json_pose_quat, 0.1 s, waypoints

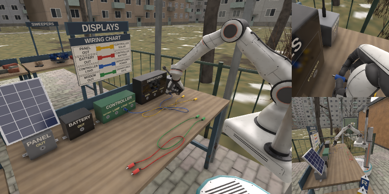R 747 218 32, 27 34 -90, 41 -89 -21, 0, tips 26 52 154, 26 82 156, 9 64 89, -14 61 79, -31 59 72. Base. Camera -317 756 594, 85 -27 -44, -30 -95 -1
{"arm": {"position": [0.747, 0.218, 0.032], "rotation": [0.143, -0.957, -0.188, -0.171], "gripper": 0.000, "thumb": [0.026, 0.052, 0.154], "index": [0.026, 0.082, 0.156], "middle": [0.009, 0.064, 0.089], "ring": [-0.014, 0.061, 0.079], "little": [-0.031, 0.059, 0.072]}, "base": [0.000, 0.000, 0.000]}

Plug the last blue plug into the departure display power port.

{"arm": {"position": [0.761, 0.230, 0.032], "rotation": [0.144, -0.955, -0.194, -0.170], "thumb": [0.026, 0.057, 0.152], "index": [0.027, 0.078, 0.155], "middle": [0.009, 0.063, 0.089], "ring": [-0.014, 0.062, 0.080]}}
